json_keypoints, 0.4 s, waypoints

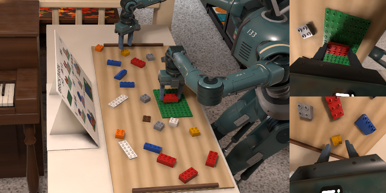R 600 -275 63, 0 0 -100, 69 72 0, 48. L 407 95 45, -1 0 -100, -99 -16 1, 62. Base. Camera 653 1668 1189, -7 -80 -59, -100 2 9
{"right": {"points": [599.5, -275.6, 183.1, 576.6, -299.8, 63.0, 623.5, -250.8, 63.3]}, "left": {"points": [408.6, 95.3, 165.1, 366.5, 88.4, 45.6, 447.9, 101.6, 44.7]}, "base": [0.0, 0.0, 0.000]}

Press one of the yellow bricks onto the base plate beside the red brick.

{"right": {"points": [596.8, -276.1, 159.4, 573.8, -300.3, 39.2, 620.8, -251.3, 39.5]}, "left": {"points": [413.4, 95.2, 154.9, 376.3, 89.0, 35.3, 447.7, 100.7, 34.5]}, "base": [0.1, 0.1, 0.000]}
